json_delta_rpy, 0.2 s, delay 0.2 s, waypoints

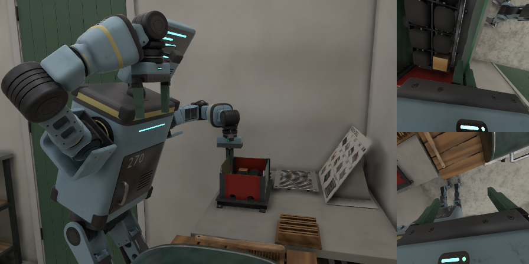R 326 -266 442, 0 0 -100, 0 -100 0, 110. L 311 387 131, 0 -1 -100, -99 -14 0, 3. Base. Camera 772 -968 532, -41 90 -18, 91 41 -2

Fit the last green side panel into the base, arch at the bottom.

{"right": {"position": {"x": -0.4, "y": 0.3, "z": -0.2}, "rotation": {"roll": 0.0, "pitch": 0.1, "yaw": 0.0}}, "left": {"position": {"x": -0.5, "y": 0.0, "z": -31.9}, "rotation": {"roll": -0.6, "pitch": -0.2, "yaw": -0.1}, "grip": 0.00}}
